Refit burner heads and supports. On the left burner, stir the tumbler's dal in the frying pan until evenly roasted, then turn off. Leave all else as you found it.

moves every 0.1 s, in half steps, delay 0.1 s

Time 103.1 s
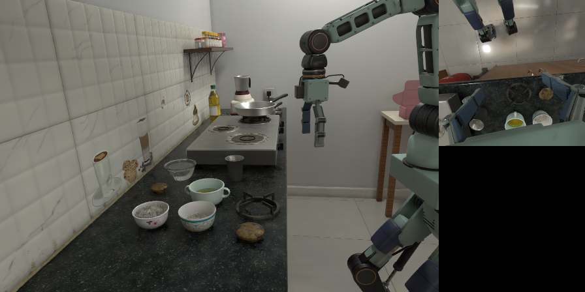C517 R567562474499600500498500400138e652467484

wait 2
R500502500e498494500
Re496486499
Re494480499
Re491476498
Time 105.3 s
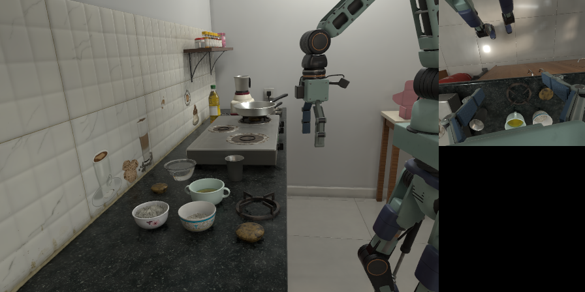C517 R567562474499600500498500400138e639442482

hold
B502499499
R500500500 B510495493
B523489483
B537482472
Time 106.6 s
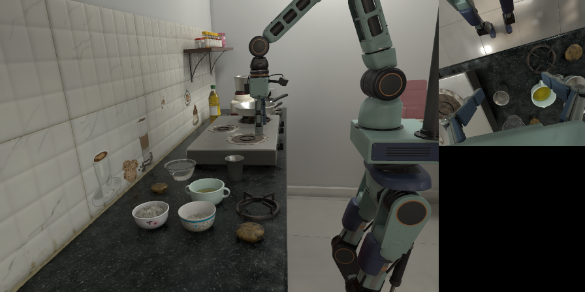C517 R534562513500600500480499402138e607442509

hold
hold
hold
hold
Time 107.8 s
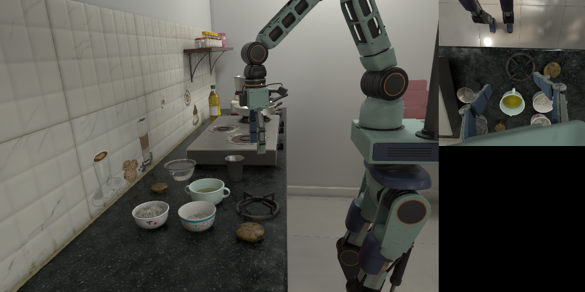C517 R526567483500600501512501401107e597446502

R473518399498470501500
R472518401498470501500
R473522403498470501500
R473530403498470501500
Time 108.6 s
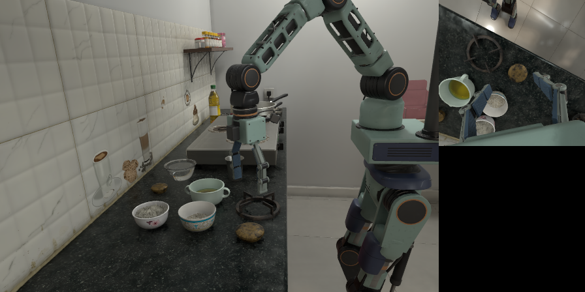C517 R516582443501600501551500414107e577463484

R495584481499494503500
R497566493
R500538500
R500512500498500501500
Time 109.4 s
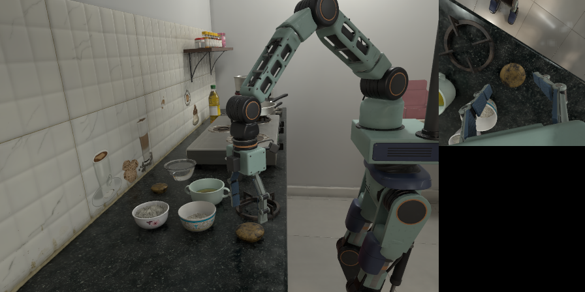C517 R514599439500600500555500416107e570473479

R503544497
R503552497
R499546498
R500540500
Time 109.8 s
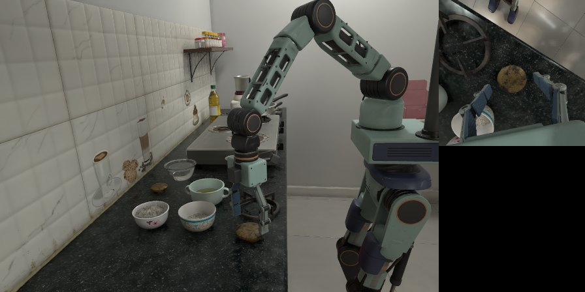C517 R515608438500600500555500416107e567478477

R500536500
R500522500
hold
hold
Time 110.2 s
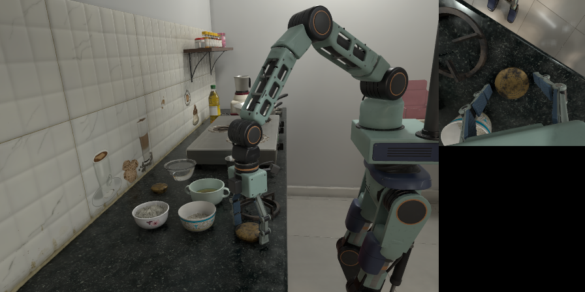C517 R515614438500600500555500416107e565482475

R500498500500498500466
hold
hold
hold
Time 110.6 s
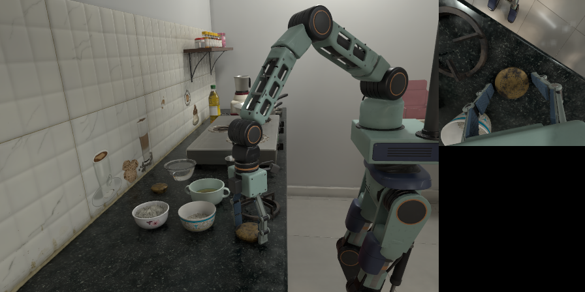C517 R515614438500600500556500417093e565482475

hold
hold
hold
R500500500500500500493
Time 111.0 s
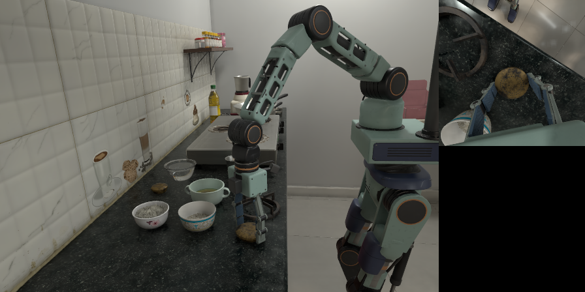C517 R515614438500600500556500417079e565482475

R500500500500500500504
hold
hold
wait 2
R500474500500502500500
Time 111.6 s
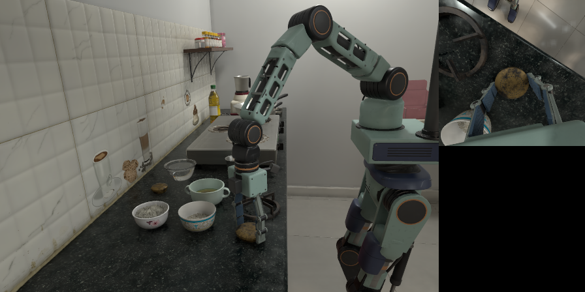C517 R515614438500600500556500417079e565482475

R500444500
R499414498498504501500
R501398502500506500500
R500390506500506500500
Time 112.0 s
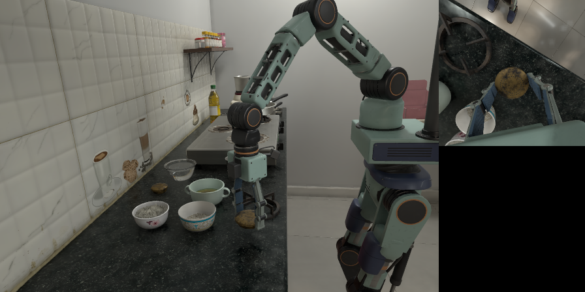C517 R515600438499600499554500416079e568475478

R501392514500508500500
R505404539501510497500
R506422564501512497500
R507450590500514500500
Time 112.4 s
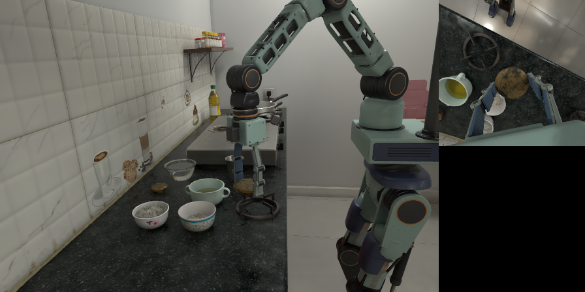C517 R516578444500600500548500412079e577463484

R511476603500514500500
R511490610502514499500
R509496610502514499500
R511500610499514498500
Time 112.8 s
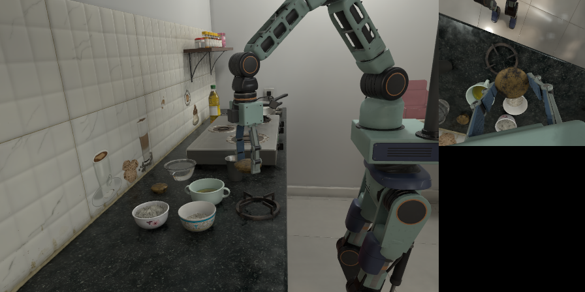C517 R518573466499600500538500408079e584455494

R511500610499514498500
R510500612502514499500
R510500608502512499500
R510498608502514499500
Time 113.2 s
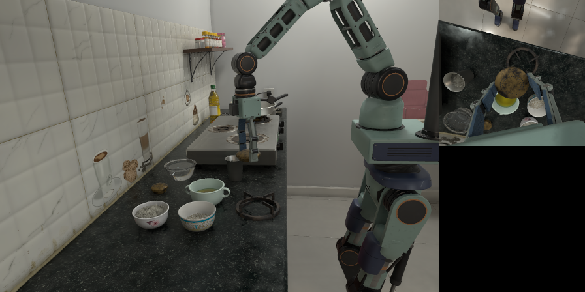C517 R520574490500600499529499404079e588451504

R511498610502514499500
R513500609500514500500
R511500610500514500500
R511500610502514499500
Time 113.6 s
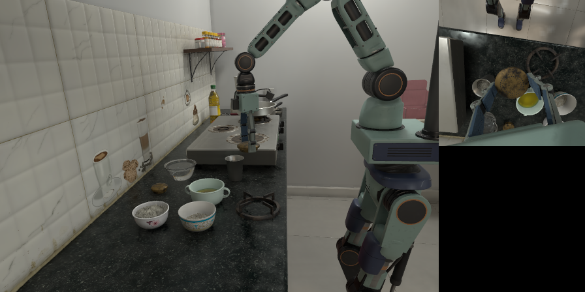C517 R522574514500600499518499402079e591449512

R510498608502514499500
R511498610502514499500
R511500610500512500500
R509500610500512500500
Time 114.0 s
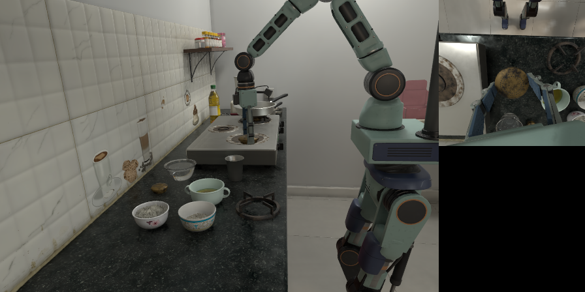C517 R524574538500600500508500400079e591450519

R510500608501514502500
R510498612503514501500
R510498608502514499500
R511500610502514499500
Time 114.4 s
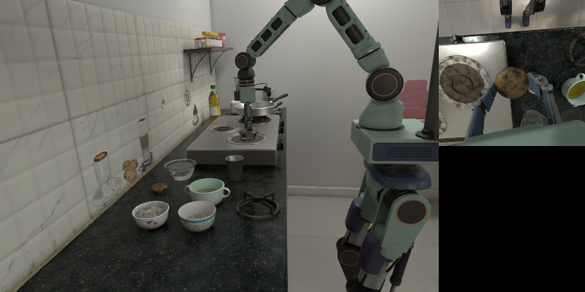C517 R527574562500600500498500400079e590452528

R508500608501514502500
R510498608501514502500
R511500610502514499500
R510510601502514499500
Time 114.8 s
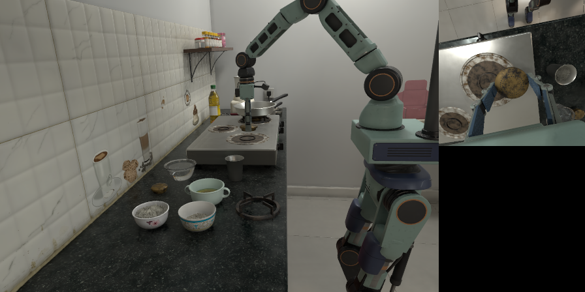C517 R529574586500600499488499401079e588457539

R507522590501512502500
R505540556501508502500
R503550518
R499534498
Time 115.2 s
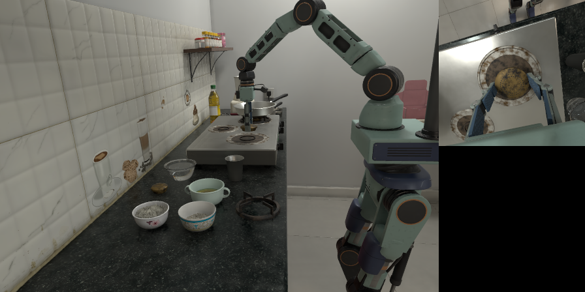C517 R530580602500600499480499402079e585465549

R499510496
hold
hold
R493510509
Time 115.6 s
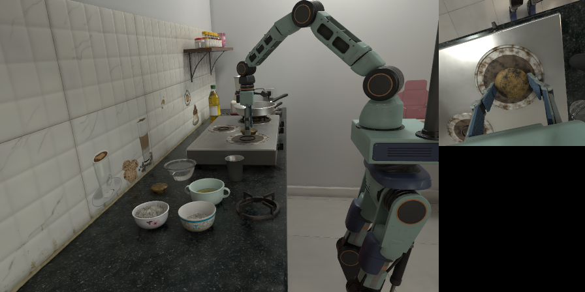C517 R530583602500600500480500402079e584467550

R488520518
R489526515
R496522506
R500520500
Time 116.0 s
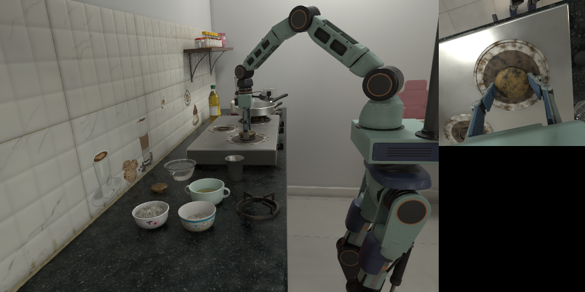C517 R528588605500600499480499402079e582471552

R500518500
hold
hold
R500506500500500500518
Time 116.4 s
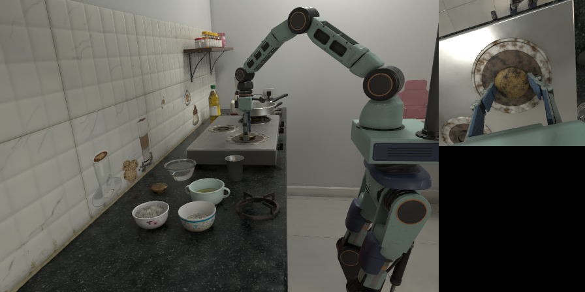C517 R528590605500600500480500402079e581472553

hold
hold
hold
R499494498
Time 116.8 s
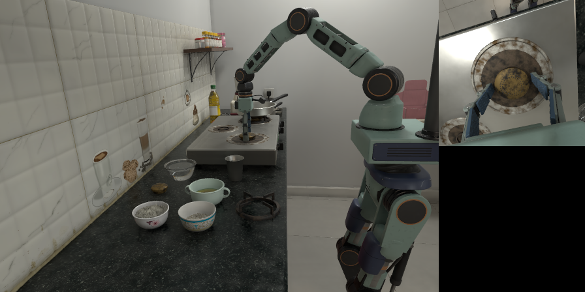C517 R528591605500600500480500402097e580472553

R500468500
R497440499500500500494
R489422487499498503500
R473424474498494505500
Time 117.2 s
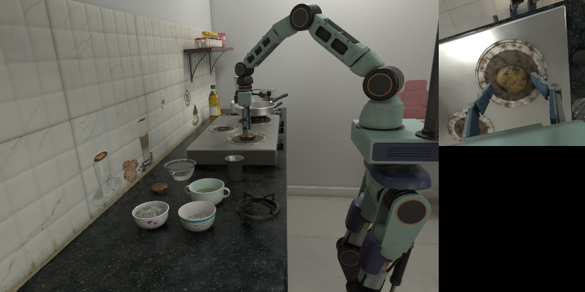C517 R528582604499600500480500402095e582469552

R449452453497486510500
R429484434497482514500
R421502426497482514500
R421502426498480516500
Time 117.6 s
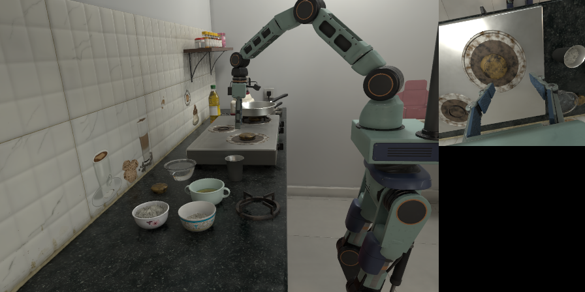C517 R516574593491600498491497400091e584464547

R419500425496480517500
R420500424496480517500
R422500428498480516500
R419500425497480519500
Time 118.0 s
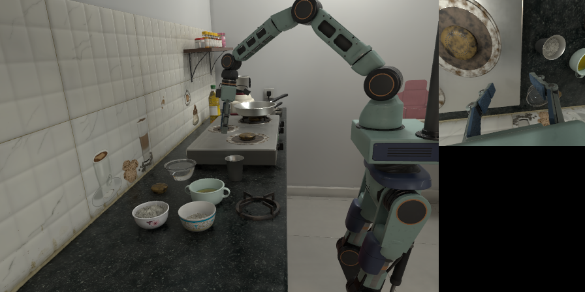C517 R499574576481598493507494400091e581465544

R421500426496480517500
R423500425496482517500
R421500426496482517500
R420498424497480519500
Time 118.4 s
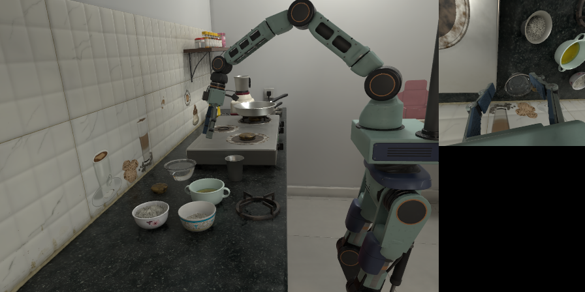C517 R481574560470595487522494403091e577468542

R422500428497480519500
R422500428496480517500
R421500426496480517500
R420500424497480519500
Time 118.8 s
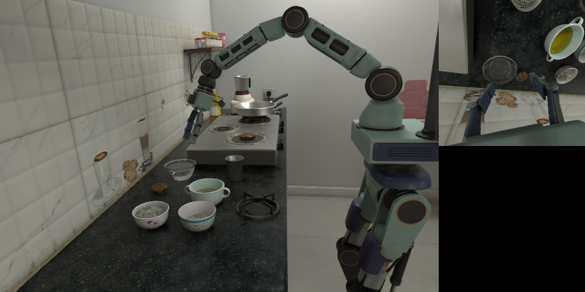C517 R464573544462590480537495407091e571474541

R421500426497482519500
R421502426498482516500
R425522435497484514500
R430544448497486514500
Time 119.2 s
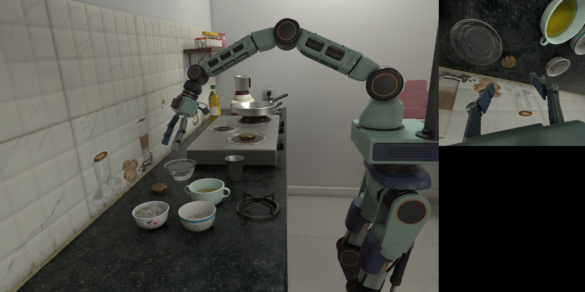C517 R447574527455585472550498414091e562484538

R447574474497492510500
R462592491
R480592504
R491578504501500502500
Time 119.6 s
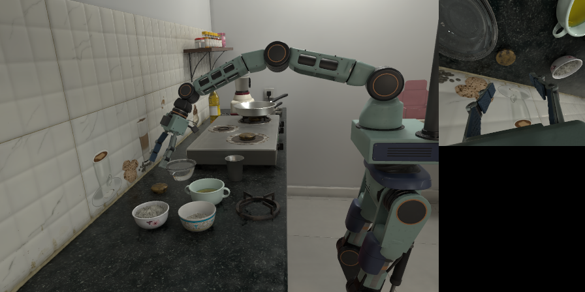C517 R437590522453582468555499417091e553502536

R497546503
R500514500
hold
hold
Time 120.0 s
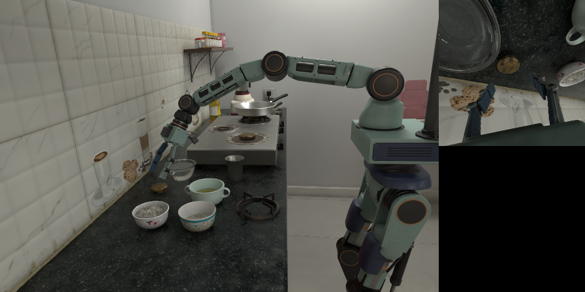C517 R436598522452582468555500417091e551510536

R500522500
R498544501
R497552499
R500544500
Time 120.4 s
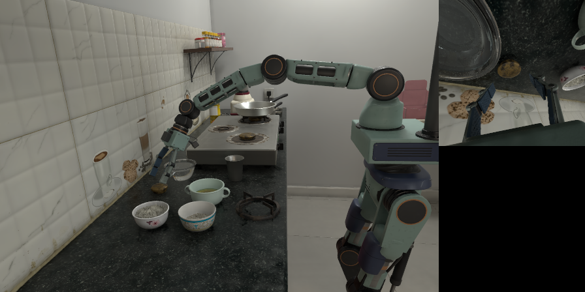C517 R436604523452582468555500417091e551514536

R502540499
R500534500
R498522501
hold
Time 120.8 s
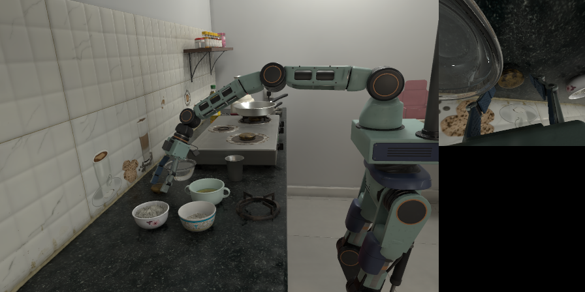C517 R436612522452582468555500417091e550520536

R500500500
R500498500500500500466
R500500500
hold
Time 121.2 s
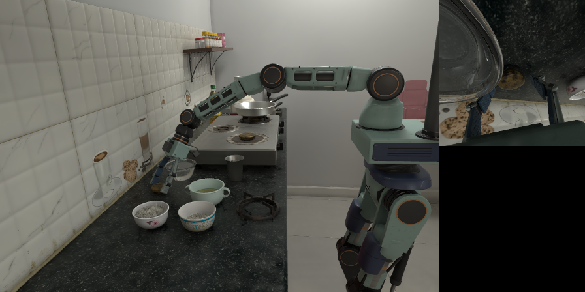C517 R436613522452582468555500417088e550521536

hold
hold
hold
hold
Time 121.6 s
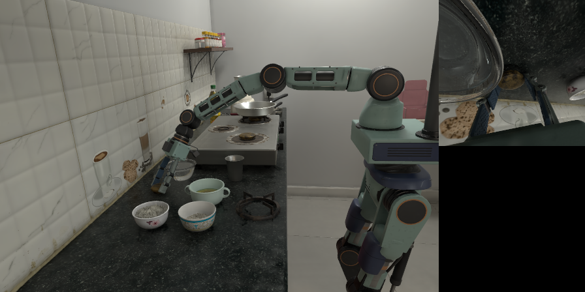C517 R436613522452582468555500417063e550521536

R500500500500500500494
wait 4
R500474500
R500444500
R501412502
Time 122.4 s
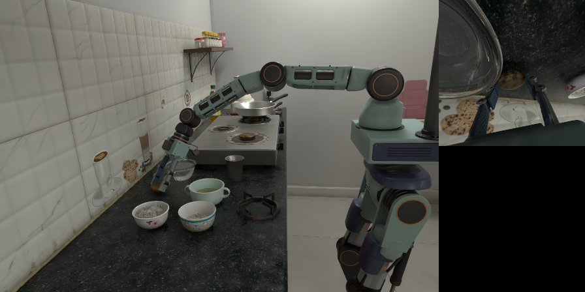C517 R436609522452582468555500416063e550520536

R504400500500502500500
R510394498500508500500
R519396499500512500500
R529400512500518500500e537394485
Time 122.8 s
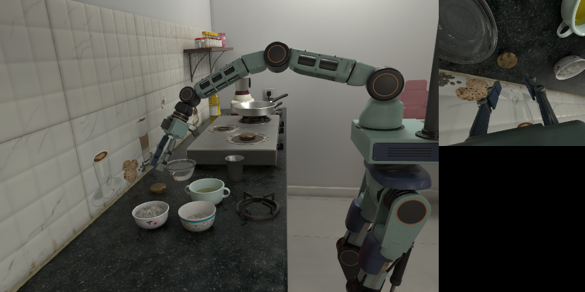C517 R437588522450582471551500414057e553503536

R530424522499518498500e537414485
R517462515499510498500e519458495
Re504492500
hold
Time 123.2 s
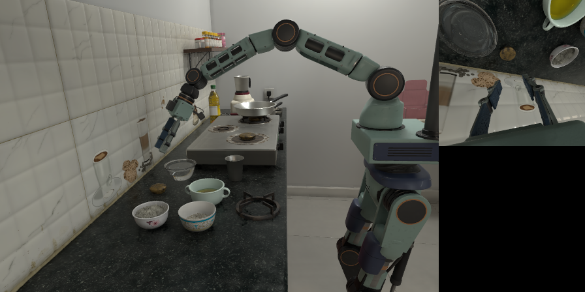C517 R442574526448582476543500409057e560485534

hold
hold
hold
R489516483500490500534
